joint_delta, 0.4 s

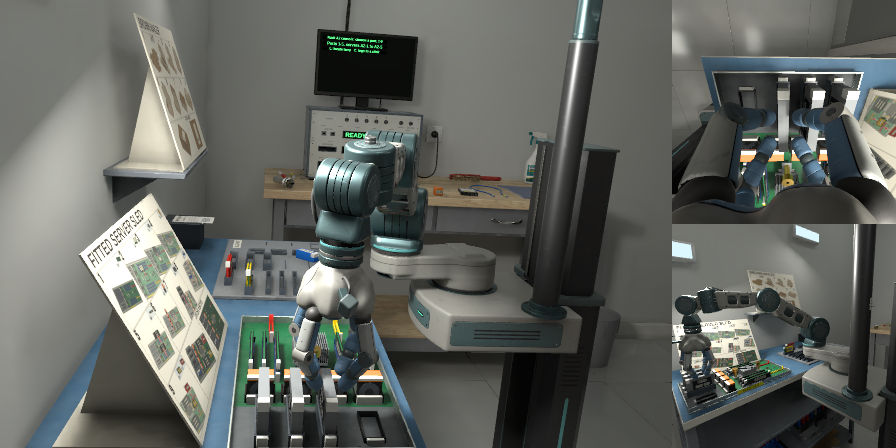R joints -8 -63 51 48 11 81 105, 413 502 98, 3 -1 -100, 71 -70 3, 38, tips 0 -28 157, 28 0 158, 0 29 157, -28 0 158. Torso joints 570. Base. Camera 513 1277 486, -12 -97 -22, -99 11 7

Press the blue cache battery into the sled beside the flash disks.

R503497494506504501494503t500497500i503500500m500504500r497500500 B500500500
